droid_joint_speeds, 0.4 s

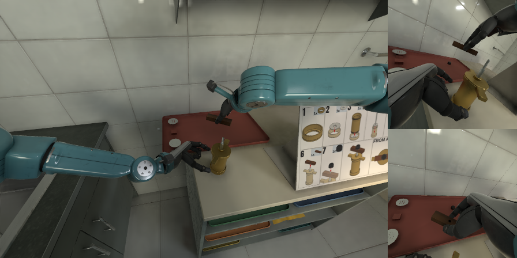R joints 119 47 -103 118 58 -78 121, 571 -177 163, 24 33 -91, 81 -59 1, 8, tips 15 30 124, 15 62 125, 6 44 63. L joints 102 19 -124 103 143 24 23, 484 -115 56, -22 -88 -42, -97 25 -1, 52, tips 15 -1 124, 15 -93 125, 6 -43 74. Torso joints 232. Base. Head -10 40. Camera 184 -15 456, 75 -13 -64, -17 -98 0

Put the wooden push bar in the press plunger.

[0.11, 0.36, 0.13, 0.34, 0.27, 0.31, -0.65, 1.00, 0.000, 0.000, 0.000, 0.000, 0.000, 0.000, 0.000, 0.000, 0.000, 0.00, 0.00, 0.00, 0.00, 0.00, 0.00, 0.00, 0.46, 0.000, 0.000, 0.000, 0.000, 0.000, 0.000, 0.000, 0.000, 0.000, 0.000, 0.000, 0.000, 0.000, 0.00, 0.00]
